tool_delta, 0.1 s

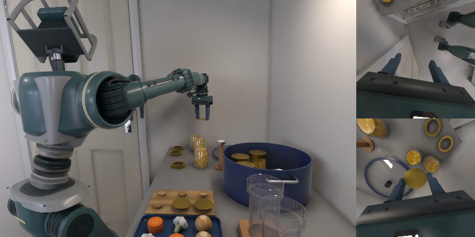R 127 190 1132, 0 100 0, -72 0 69, 57. L -243 179 1168, 0 100 -1, -57 -1 -82, 73. Base. Camera 392, -1 17 99, 100 4 0

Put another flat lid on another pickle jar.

R509500521500500500490 L500500500 B500500500
